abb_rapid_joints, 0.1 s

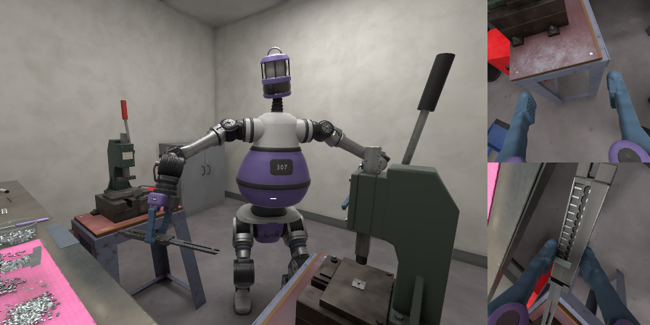R joints 48 53 -42 78 50 -78 -52, 602 -495 797, 35 -17 -92, -84 37 -39, 29. L joints 23 61 -39 120 -118 48 0, 474 221 805, 49 -51 -70, -71 -71 2, 100. Torso joints 159. Camera 1209 -320 1107, -98 12 -16, 12 99 1
T_ROB_R: MoveAbsJ [47.7,53.4,-42.4,78.3,49.9,-77.6,-51.9], vmax, fine, tool0;
T_ROB_R: g_MoveTo 29.4;
T_ROB_L: MoveAbsJ [23.2,60.9,-38.9,120.3,-117.9,47.9,-0.1], vmax, fine, tool0;
T_ROB_L: g_MoveTo 100.0;
Set_torso [159.3];

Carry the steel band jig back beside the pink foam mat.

T_ROB_R: MoveAbsJ [49.6,53.6,-41.1,70.4,49.2,-76.6,-52.5], vmax, fine, tool0;
T_ROB_R: g_MoveTo 0.1;
T_ROB_L: MoveAbsJ [23.1,61.0,-38.9,120.4,-117.9,47.8,-0.1], vmax, fine, tool0;
